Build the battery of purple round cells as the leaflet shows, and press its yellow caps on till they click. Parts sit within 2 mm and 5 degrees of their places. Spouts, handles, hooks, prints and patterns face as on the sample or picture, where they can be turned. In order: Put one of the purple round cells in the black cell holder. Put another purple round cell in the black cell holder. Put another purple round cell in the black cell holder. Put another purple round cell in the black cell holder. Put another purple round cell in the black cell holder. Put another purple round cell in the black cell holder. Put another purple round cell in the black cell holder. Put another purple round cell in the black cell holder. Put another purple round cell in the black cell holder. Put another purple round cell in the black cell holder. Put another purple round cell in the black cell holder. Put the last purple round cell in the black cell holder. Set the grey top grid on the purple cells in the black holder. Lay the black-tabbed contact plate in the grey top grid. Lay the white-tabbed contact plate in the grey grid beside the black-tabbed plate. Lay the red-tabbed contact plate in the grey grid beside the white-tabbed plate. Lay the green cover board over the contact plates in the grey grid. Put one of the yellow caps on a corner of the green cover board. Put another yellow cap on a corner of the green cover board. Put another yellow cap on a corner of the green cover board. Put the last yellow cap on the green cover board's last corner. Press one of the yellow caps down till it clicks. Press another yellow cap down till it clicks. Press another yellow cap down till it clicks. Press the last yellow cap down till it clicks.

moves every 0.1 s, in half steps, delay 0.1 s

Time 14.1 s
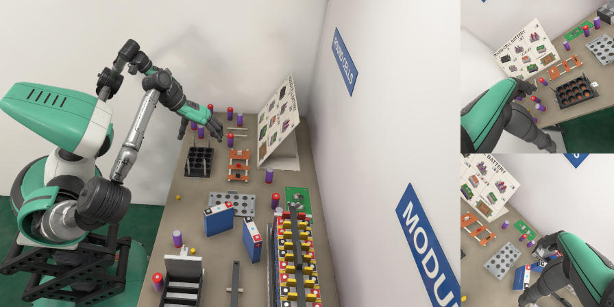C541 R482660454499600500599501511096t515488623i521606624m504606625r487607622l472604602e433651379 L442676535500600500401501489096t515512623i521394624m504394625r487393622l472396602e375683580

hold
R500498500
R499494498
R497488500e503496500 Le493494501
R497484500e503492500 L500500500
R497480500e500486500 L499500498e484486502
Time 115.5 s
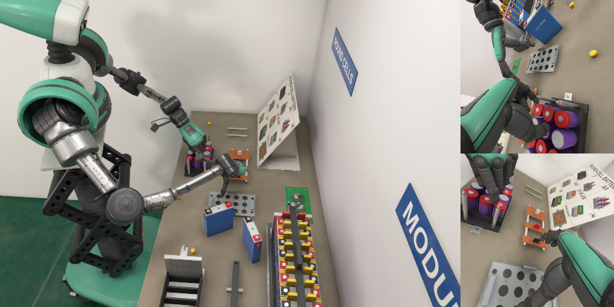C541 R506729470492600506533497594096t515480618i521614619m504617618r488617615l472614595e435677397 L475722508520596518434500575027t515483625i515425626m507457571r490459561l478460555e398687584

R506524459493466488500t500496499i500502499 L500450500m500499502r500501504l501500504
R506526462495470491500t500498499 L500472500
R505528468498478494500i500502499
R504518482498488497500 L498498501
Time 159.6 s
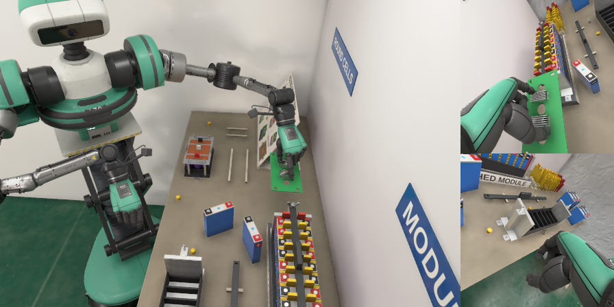C541 R435708411498600501550502413017t515524625i515569626m507543574r490540566l479539560e344663399 L551685448501600501467500594044t515488624i516402626m507455563r490458556l478458551e503656541

L405504440
L406504441
L406504441
L406510441500502503500
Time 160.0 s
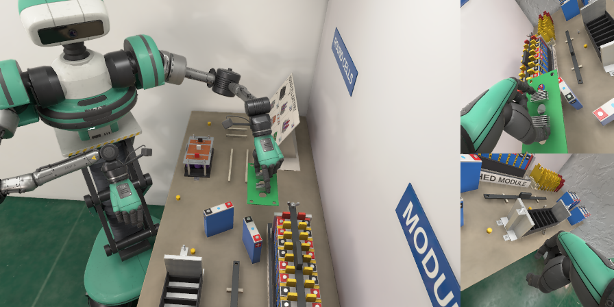C541 R435708411498600501550502413017t515524625i515569626m507543574r490540566l479539560e344663399 L530686434501600501467500594044t515488624i516402626m507455563r490458556l478458551e502661536

L407522443
L413534446
L427554455
L445568465
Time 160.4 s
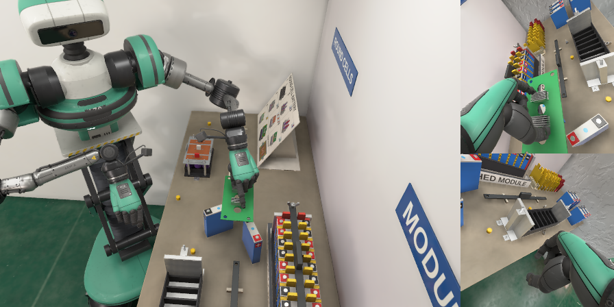C541 R435708411498600501550502413017t515524625i515569626m507543574r490540566l479539560e344663399 L511691422500600501468499595044t515488624i516402626m507455563r490458556l478458551e500668526

L467568480
L484554492
L496530498
hold
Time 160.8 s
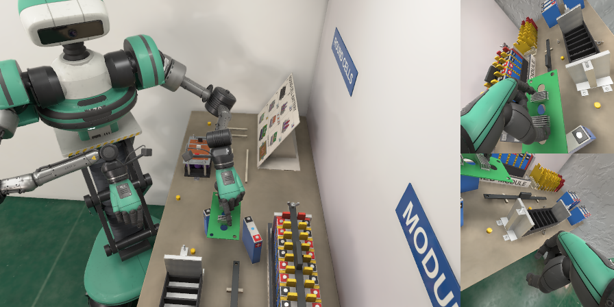C541 R435708411498600501550502413017t515524625i515569626m507543574r490540566l479539560e344663399 L504704417500600501468499595044t515488624i516402626m507455563r490458556l478458551e497674523

hold
hold
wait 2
B500499505
B499498514
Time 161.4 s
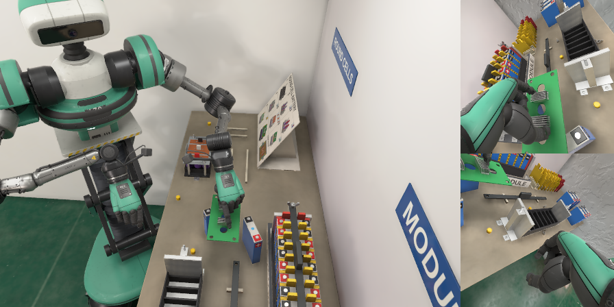C541 R435708411498600501550502413017t515524625i515569626m507543574r490540566l479539560e344663399 L504705417500600501468499595044t515488624i516402626m507455563r490458556l478458551e496674523

B499497525
B498495535
B498494544
B497492553
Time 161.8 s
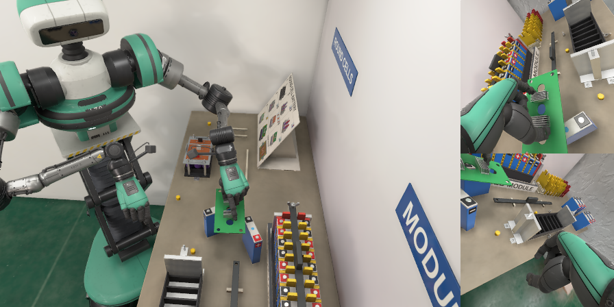C541 R441708415498600501557502418017t515524625i515569626m507543574r490540566l479539560e349663396 L508705426500600501461499592044t515488624i516402626m507455563r490458556l478458551e494674529

L498498501 B497491561
B497490569
Lt501487499i500511502r499499500 B497490575
B497489579
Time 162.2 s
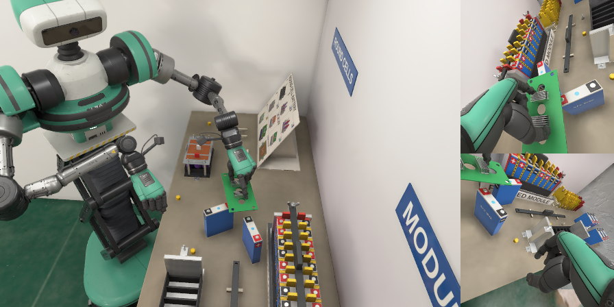C541 R451708425498600501570502429017t515524625i515569626m507543574r490540566l479539560e363663391 L515705448500600501445499583044t515488624i516402626m507455563r490458556l478458551e483674546

B497488582
B497488585
B496488587
B496488586
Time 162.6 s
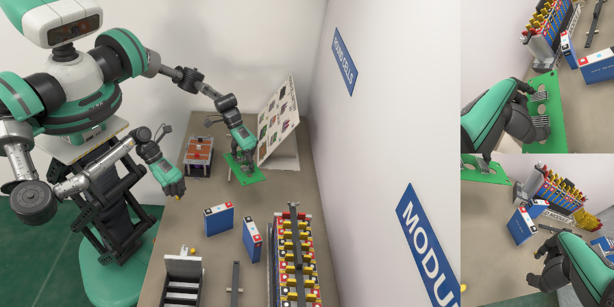C541 R461708441498600500585502447017t515524625i515569626m507543574r490540566l479539560e384663387 L519705479500600501427499568044t515488624i515402626m507455563r489457556l478458551e465674566

B496488584
B497489580
B497489576
B497490571
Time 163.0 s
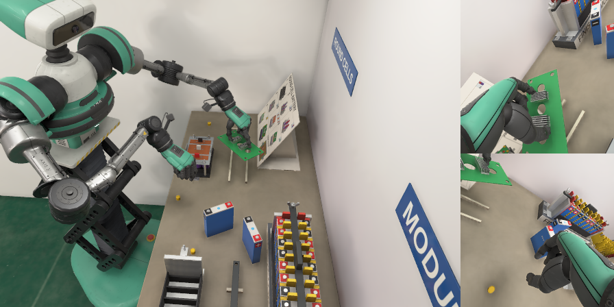C541 R468707460498600500595502469017t515524625i515569626m507543574r490540566l479539560e406663389 L515705509500600500413500549044t515488624i515402626m507455563r489457556l478458551e442674582

B497491565
B498492557
B498493547
B498495538
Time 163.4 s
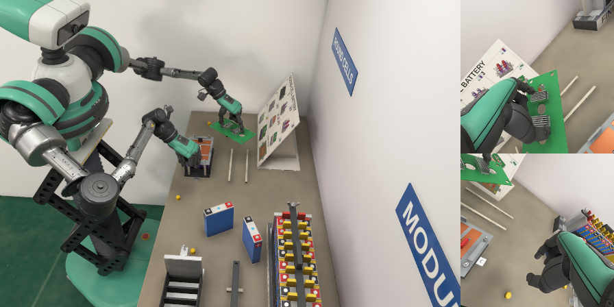C541 R470707474498600499599502486017t515524625i515569626m507543574r490540566l479539560e422663394 L507705531500600500406500533044t515488624i515402626m507455563r489457556l478458551e421674590

B498496528
B499497518
B500499508
hold
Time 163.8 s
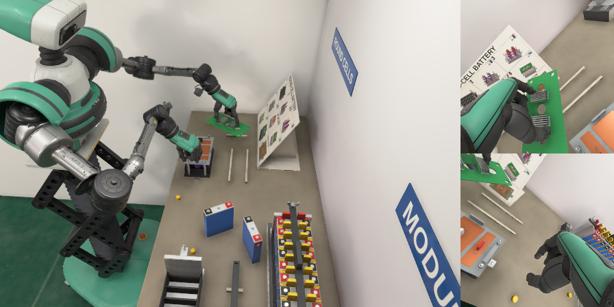C541 R470708480498600499600502493017t515524625i515569626m507543574r490540566l479539560e429663397 L503705540500600500403500526044t515488624i515402626m507455563r489457556l478458551e411674593

hold
hold
hold
hold
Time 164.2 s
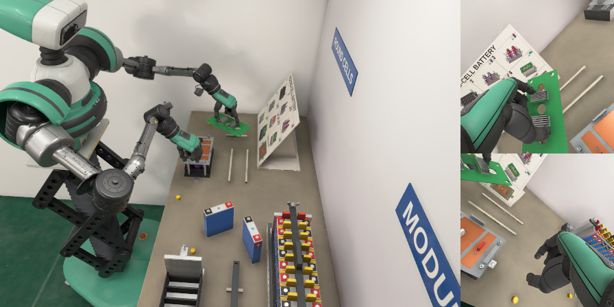C541 R470708480498600499600502493017t515524625i515569626m507543574r490540566l479539560e429663397 L503705540499600500403499526044t515488624i515402626m507455563r489457556l478458551e411674593

R506490482500502500500t500504499i500496499l500500499 L488488494500506500500
R515482463500504500500t501508498i501492498m500500498r500501498l500501498 L477482487500512500500
R528482435500510500500t500503500i500498500m500500501r500501500l501500500 L464490480502524499500
R536492413500514500500t500504499i500496499m500500499r500500499l501500499 L455506474502534499500
